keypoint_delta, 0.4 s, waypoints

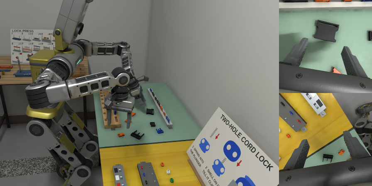R -46 568 831, 0 100 -1, -98 0 21, 70. L 75 726 1300, 50 87 -3, -6 0 -100, 69. Base. Camera 790, 3 45 89, 100 -7 0

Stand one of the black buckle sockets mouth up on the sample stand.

L526547500500499498501499498 B500500500
